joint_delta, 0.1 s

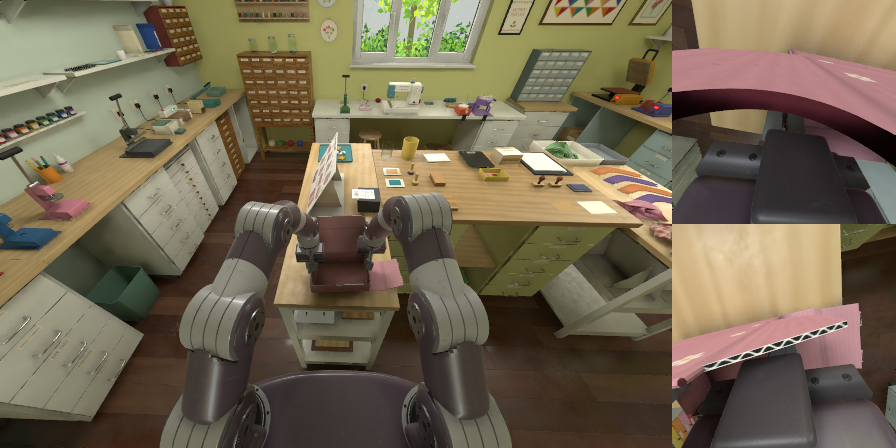R joints -9 48 3 96 -12 16 21, 567 -125 76, 31 -1 -95, -3 -100 0, 0. L joints -12 42 20 79 0 39 14, 511 89 60, 0 0 -100, 3 -100 0, 11. Torso joints 770. Base. Camera 24 0 769, 72 0 -70, 0 -100 0

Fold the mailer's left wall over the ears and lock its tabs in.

R500506501495498499501500 L500505499497501504497493 B500500500
